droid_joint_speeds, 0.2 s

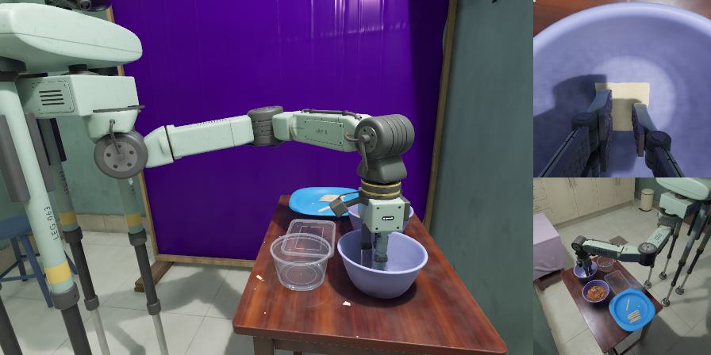R joints -31 95 90 84 -95 -91 -63, 795 -111 30, 0 0 -100, 17 -99 0, 18. Torso joints 531. Camera 706 -614 365, -20 93 -29, 98 19 -6

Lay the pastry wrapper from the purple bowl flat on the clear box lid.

[0.00, -0.02, 0.01, 0.00, 0.02, 0.01, 0.00, 0.85, 0.000]
